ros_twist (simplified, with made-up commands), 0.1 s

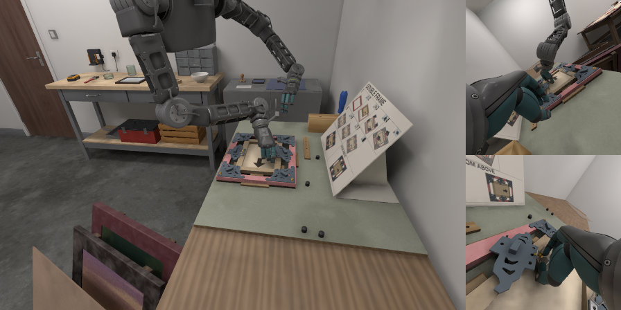R 387 -54 861, 15 -10 -98, 53 -83 17, 9, tips 17 29 107, 18 62 108, 6 43 74, -10 40 66. L 347 261 957, 5 -40 -92, -12 91 -40, 18, tips 15 -30 125, 23 -63 125, 7 -63 125, -10 -40 66. Base. Camera 646 -840 1392, -41 75 -52, 89 45 -5

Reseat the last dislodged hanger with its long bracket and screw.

right_twist: {linear: {x: 0.000, y: 0.000, z: 0.000}, angular: {x: 0.00, y: 0.00, z: 0.00}}
right_gripper: {position: 0.007}
right_thumb: {thumb_x: 0.001, thumb_y: 0.042, thumb_z: -0.009}
right_index: {index_x: 0.003, index_y: -0.037, index_z: -0.008}
right_middle: {middle_x: 0.000, middle_y: 0.000, middle_z: -0.021}
right_ring: {ring_x: 0.000, ring_y: 0.006, ring_z: -0.013}
left_twist: {linear: {x: 0.000, y: 0.000, z: 0.000}, angular: {x: 0.00, y: 0.00, z: 0.00}}
left_gripper: {position: 0.017}
left_thumb: {thumb_x: 0.000, thumb_y: 0.000, thumb_z: 0.000}
left_index: {index_x: 0.000, index_y: 0.000, index_z: 0.000}
left_middle: {middle_x: 0.000, middle_y: 0.000, middle_z: 0.000}
left_ring: {ring_x: 0.000, ring_y: 0.000, ring_z: 0.000}
cmd_vel: {linear: {x: 0.000, y: 0.000}, angular: {z: 0.00}}
